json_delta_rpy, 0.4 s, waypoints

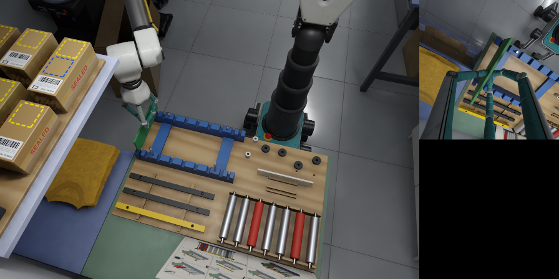R 443 -484 904, 0 0 -100, 2 100 0, 0, tips 0 -9 197, 4 4 197, -3 4 197. Base. Camera 921 -117 1765, -47 -14 -87, -26 96 -2

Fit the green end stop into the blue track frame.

{"arm": {"position": {"x": 1.5, "y": 0.4, "z": -23.2}, "grip": 0.18, "thumb": {"thumb_x": 0.0, "thumb_y": 22.8, "thumb_z": -9.6}, "index": {"index_x": -25.9, "index_y": -17.0, "index_z": -14.9}, "middle": {"middle_x": 25.6, "middle_y": -18.0, "middle_z": -14.9}}}
